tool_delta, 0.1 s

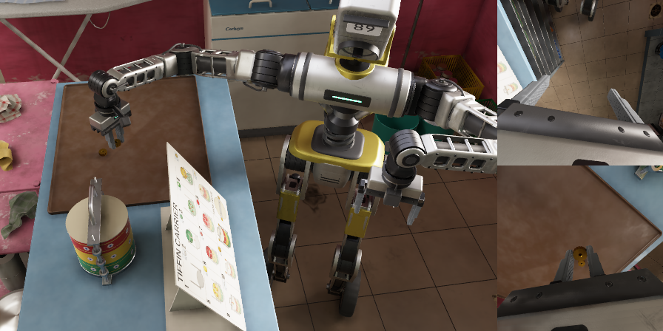R -358 1052 1083, 0 100 0, -57 0 -82, 24. L 338 924 732, 0 100 0, 97 0 -26, 110. Base. Camera 1189, 2 73 69, 100 -3 0

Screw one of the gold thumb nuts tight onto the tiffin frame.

R509545473500500484476 L500500500
